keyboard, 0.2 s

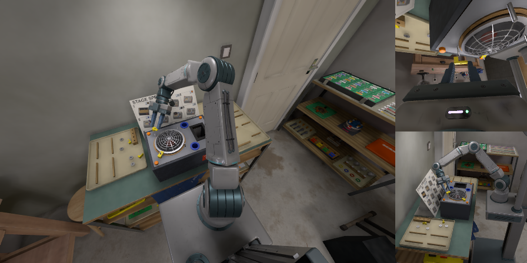R -222 516 468, -27 65 -71, 91 -6 -41, 31. Base. Camera 1600, 0 77 64, 100 0 0

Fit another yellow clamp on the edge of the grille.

> a1 f11 w5 k1 q2 j2 x31
